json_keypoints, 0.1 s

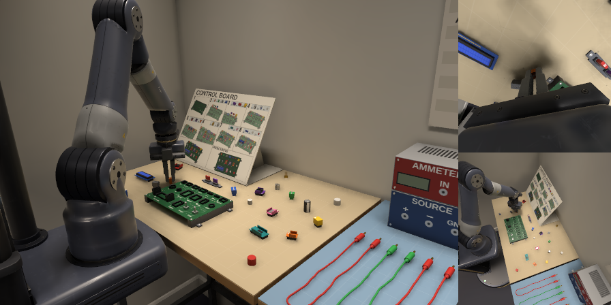R 397 237 874, 0 0 -100, 80 -59 -1, 9. Base. Camera -193 -690 1315, 65 69 -32, 72 -69 -4
{"arm": {"points": [397.7, 236.3, 994.1, 385.7, 245.3, 874.2, 408.8, 228.2, 874.0]}, "base": [0.0, 0.0, 0.000]}

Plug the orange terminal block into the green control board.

{"arm": {"points": [398.0, 232.5, 1015.4, 390.2, 239.7, 895.4, 404.8, 225.9, 895.3]}, "base": [-0.1, -0.1, 0.000]}
